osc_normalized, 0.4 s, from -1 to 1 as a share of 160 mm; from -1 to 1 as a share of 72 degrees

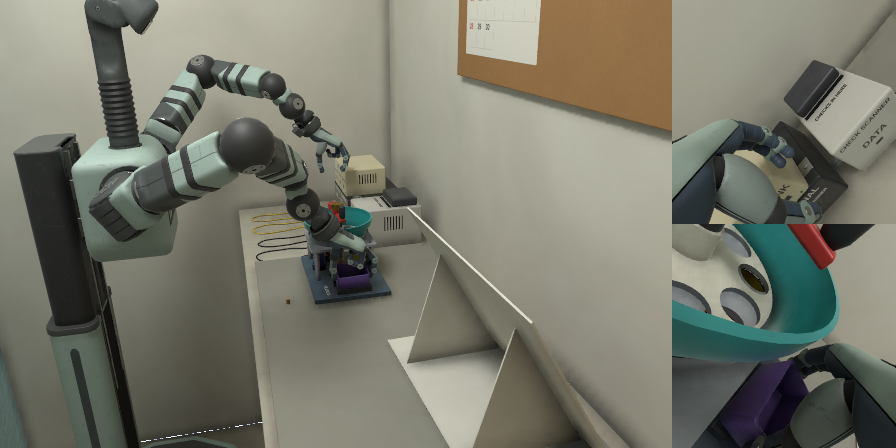R 506 -147 64, 1 1 -100, 100 -1 1, 66, tips 10 0 104, 19 78 105, 5 78 105, -8 36 47. L 539 259 197, 1 0 -100, -100 1 -1, 45, tips 12 -10 105, 20 -68 105, 6 -68 105, -9 -34 55. Base. Camera 289 -1309 620, 15 93 -35, 98 -18 -5

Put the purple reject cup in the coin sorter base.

[0.004, 0.014, -0.017, 0.000, 0.000, 0.000, -0.26, 0.015, 0.002, 0.001, 0.000, 0.000, 0.000, 0.000, 0.000, 0.000, 0.000, 0.000, 0.000, 0.000, 0.000, 0.000, 0.000, 0.000, 0.000, -0.12, 0.000, 0.000, 0.000, 0.000, 0.000, 0.000, 0.000, 0.000, 0.000, 0.000, 0.000, 0.000, 0.000, 0.000, 0.000]
